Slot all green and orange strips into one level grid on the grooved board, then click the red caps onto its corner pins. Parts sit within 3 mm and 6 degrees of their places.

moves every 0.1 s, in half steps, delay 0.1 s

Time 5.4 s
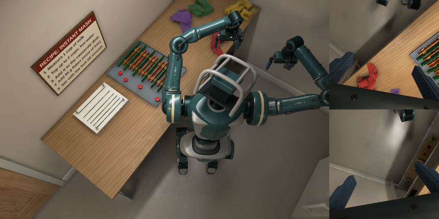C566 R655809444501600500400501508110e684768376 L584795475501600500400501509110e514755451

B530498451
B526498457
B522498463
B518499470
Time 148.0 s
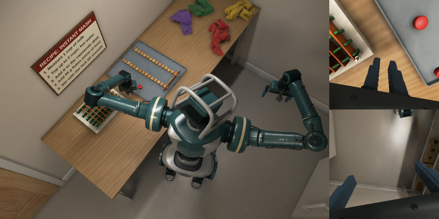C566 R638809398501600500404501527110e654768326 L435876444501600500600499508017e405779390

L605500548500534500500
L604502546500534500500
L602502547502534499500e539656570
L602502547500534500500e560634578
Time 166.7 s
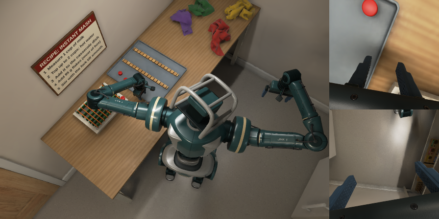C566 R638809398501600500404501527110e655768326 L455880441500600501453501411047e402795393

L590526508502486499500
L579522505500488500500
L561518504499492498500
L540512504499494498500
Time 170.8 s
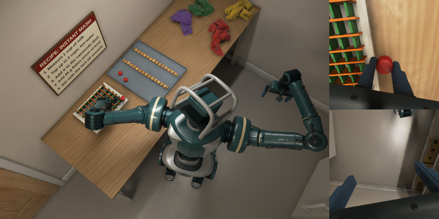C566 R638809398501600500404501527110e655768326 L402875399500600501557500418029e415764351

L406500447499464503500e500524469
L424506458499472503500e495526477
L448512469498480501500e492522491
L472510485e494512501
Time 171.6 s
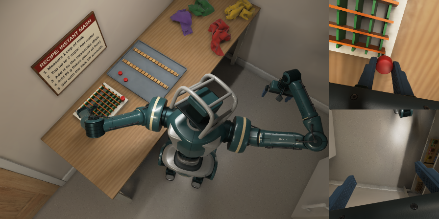C566 R638809398501600500404501527110e655768326 L379877386500600500579500439029e414770345

L501508502
L498516501
L498516501
L498512501501500502500
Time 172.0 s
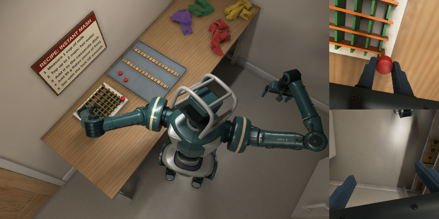C566 R638809398501600500404501527110e655768326 L379879387500600500579500439029e413771346

L500510500
L500510500
L500512500
L501516502
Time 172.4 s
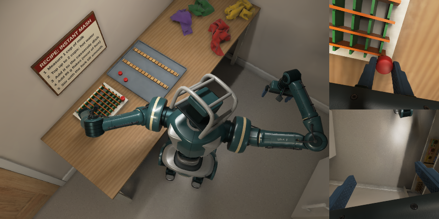C566 R638809398501600500404501527110e655768326 L379881386499600501579501439029e412772346

L501518502
L501516502
hold
L501512502
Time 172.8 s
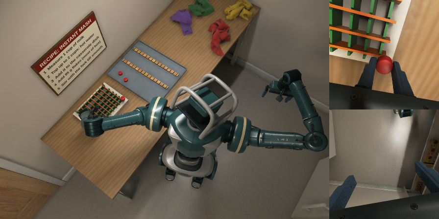C566 R638809398500600500404500527110e655768326 L379883386499600501579501439029e411773347

L501502502
L502494503
L502490503
hold
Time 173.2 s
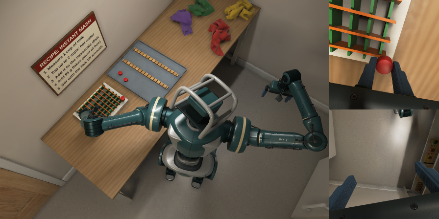C566 R638809398501600500404501527110e655768326 L379883386499600501579501439029e412773347

hold
hold
L499490503500502500511
hold
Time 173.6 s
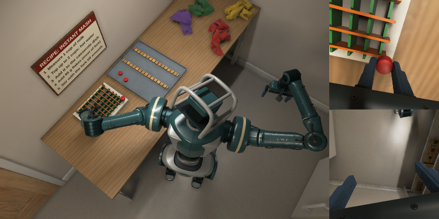C566 R638809398501600500404501527110e655768326 L379883386499600501579501439029e412772347

hold
hold
L500498500
L504480510
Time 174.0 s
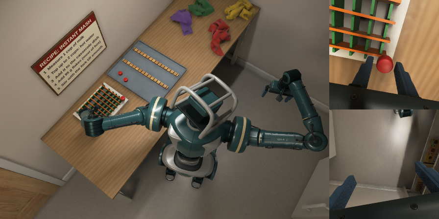C566 R638809398501600500404501527110e655768326 L379882387499600501579501438040e412772347

L510464524500498500506
L523470556
L537488586e485494544
L543500600
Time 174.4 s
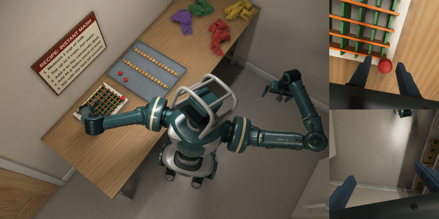C566 R638809398501600500404501527110e655768326 L381876393499600501579501439046e413769349

L543502603
L543502603
L543502603
L543500603502498499500
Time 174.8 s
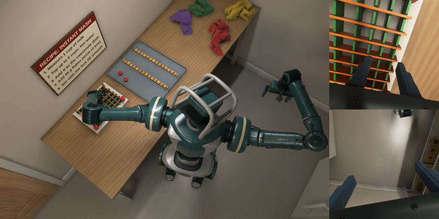C566 R638809398501600500404501527110e655768326 L391876415499600500579501439046e408770363

L544500602e481536557
L543502603
L543502603
L543502603
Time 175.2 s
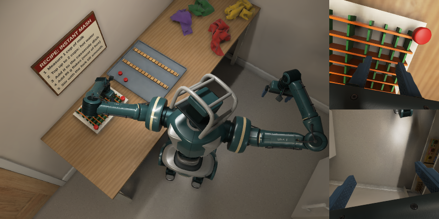C566 R638809398501600500404501527110e655768326 L400876437500600501580500440046e404777376

L543502603
L542510601503498501500
L542520599
L541530597
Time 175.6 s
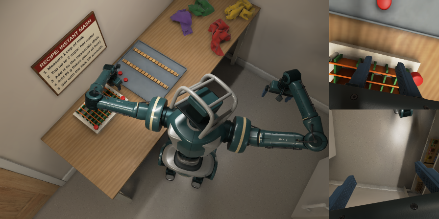C566 R638809398501600500404501527110e655768326 L409877459500600501580501440046e402791391

L538536592
L532534574
L524526554
L511514529
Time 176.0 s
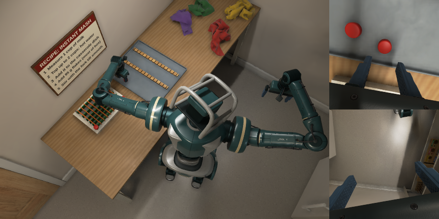C566 R638809399501600500404501527110e655768326 L417884478500600501580500440046e406810405

hold
L500500500
hold
L500502500
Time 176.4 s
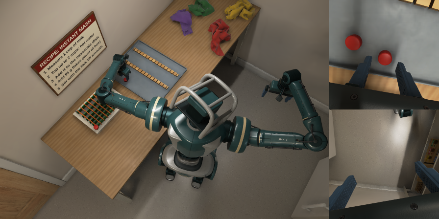C566 R638809398501600500404501527110e655768326 L419885481500600502580501440046e408814408

L501518497
L501536494
L501542494
L499538498
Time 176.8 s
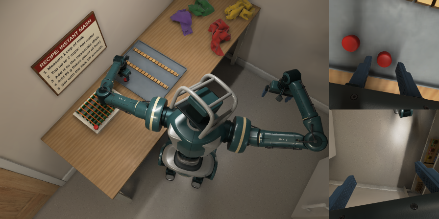C566 R638809398501600500404501527110e655768326 L419889481500600502580501440046e408815408

L497522499
L499508498
hold
L500500500500500500460
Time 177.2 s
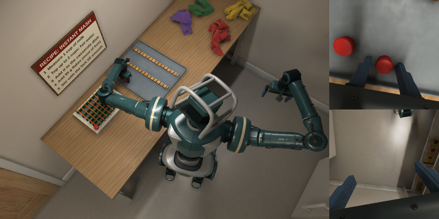C566 R638809398501600500404501527110e655768326 L419895481500600502580501440046e409816409

L500500500500500500460
L501500502500500500460
hold
hold
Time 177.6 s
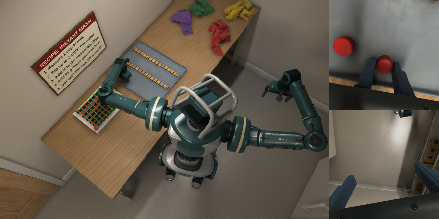C566 R638809398501600500404501527110e655768326 L419895481500600502580501440030e409816409

hold
L500496500
L500476500
L496456498
L476442491
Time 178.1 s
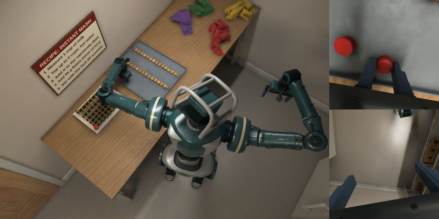C566 R638809398501600500404501527110e655768326 L419893481500600502580501440029e408816409

L453440485
L434450477499502498500
L421462471
L416470470498502501500
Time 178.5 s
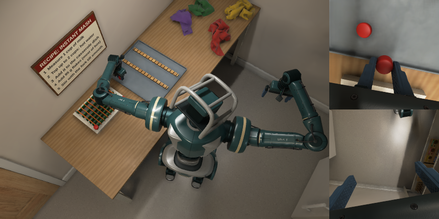C566 R638809398501600500404501527110e655768326 L410881478500600502580501440029e405808404

L413476469498502501500
L414486468498502501500
L420494470
L436504476498502501500
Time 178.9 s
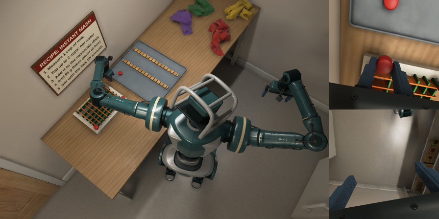C566 R638809398501600500404501527110e655768326 L390876470500600501579501439029e403800398

L456510485
L479510492
L493504497
hold
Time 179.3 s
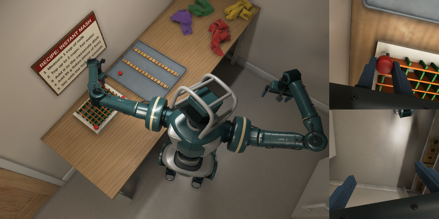C566 R638809398501600500404501527110e655768326 L381877467500600500579500438029e403801399

hold
L498508501
L497516499
L499518498
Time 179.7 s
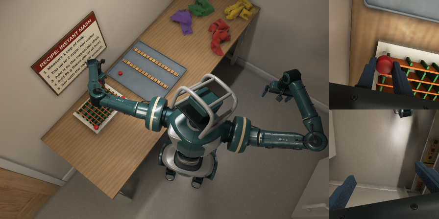C566 R638809398501600500404501527110e655768326 L381878467500600500578500438029e403801399

L500514500502500499500
L500514500
L500516500
L501520502
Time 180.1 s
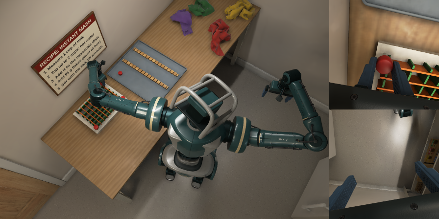C566 R638809398501600500404501527110e655768326 L381881467500600501578501438029e403802399

L501518502
L501514502
L501512502
L501502502
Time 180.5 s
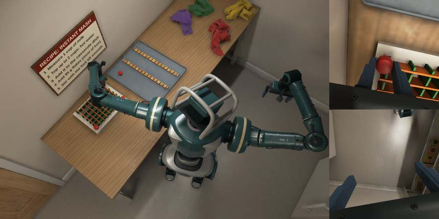C566 R638809398501600500404500527110e655768326 L381883467500600501579501438029e404803400

L501494502
L501490502
hold
hold
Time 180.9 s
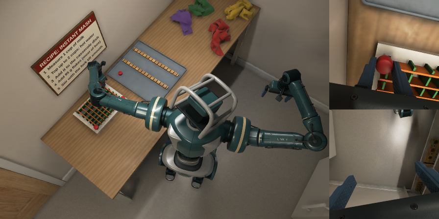C566 R638809399501600500404501527110e655768326 L381883467500600501578501438029e403802399

L501490502500500500511
hold
hold
hold
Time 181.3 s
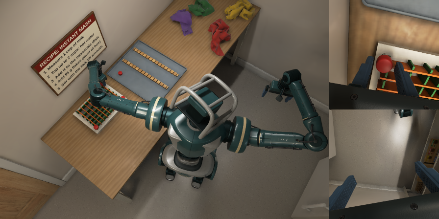C566 R638809398501600500404501527110e655768326 L381881467499600501578501438040e403802399

L504492502499500498506
L512470504
L530466522500498500500
L550482547
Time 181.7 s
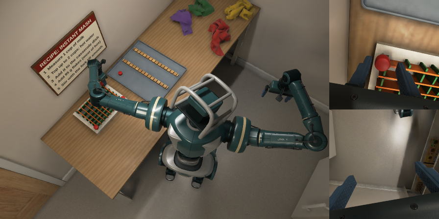C566 R638809398501600500404501527110e655768326 L383877468500600501579501438046e403801399

L565506568
L566520577500498500500
L565530575e535556561
L565536570503498501500
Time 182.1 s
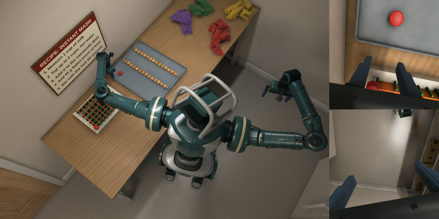C566 R638809398501600500404501527110e655768326 L396879482500600501580500439046e407811407

L558534560
L546530544
L528518530
L513508513
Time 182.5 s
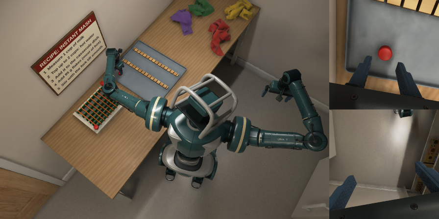C566 R638809398501600500404501527110e655768326 L408885494500600502580501440046e415820418

hold
hold
hold
hold
L497518499
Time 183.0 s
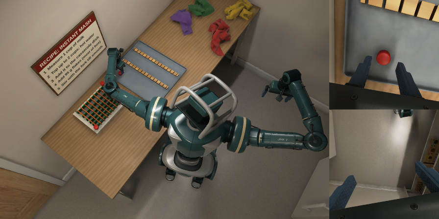C566 R638809398501600500404501527110e655768326 L408886495500600502580501440046e416821420

L496536498
L496542498
L499536498
L500520500
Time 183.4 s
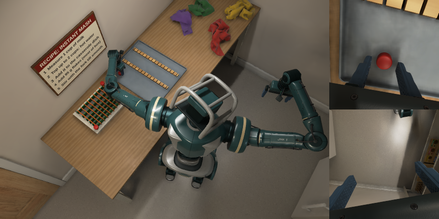C566 R638809398501600500404501527110e655768326 L408892495500600502580501440046e417823420

hold
L500500500
L500500500500498500460
L500500500500498500460
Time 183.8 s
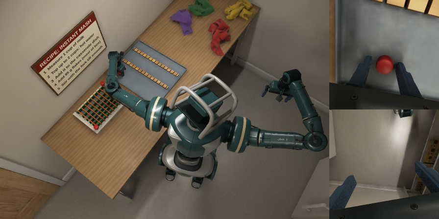C566 R638809398501600500404501527110e655768326 L408894495500600502580501440046e418824421

L500500500500500500460
L500500500500500500467
hold
hold
